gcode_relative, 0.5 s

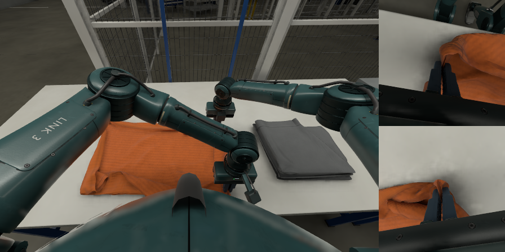R 569 -126 844, 12 1 -99, 0 -100 -1, 5. L 279 -127 845, -10 0 -99, 1 100 0, 5. Base. Head 0 48. Camera 108 0 1342, 67 0 -74, 0 -100 0

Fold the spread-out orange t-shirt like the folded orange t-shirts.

T1 G91 G1 X-0.3 Y0.3 Z-1.4 A0.0 B0.5 C-0.1 S14.7
T2 G91 G1 X0.3 Y-0.9 Z-2.6 A0.0 B0.0 C0.0 S14.0
